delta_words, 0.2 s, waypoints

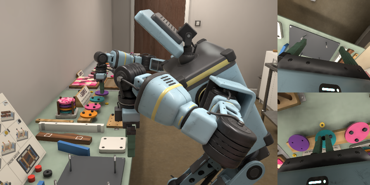R -218 518 1559, 1 100 0, -5 0 -100, 12. L -21 402 719, 0 100 0, 10 0 -100, 110. Base. Camera 604, 0 32 95, 100 -2 0

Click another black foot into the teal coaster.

R left 15 down 6 away 20 tipaway 0 close 12 L right 0 B500500500
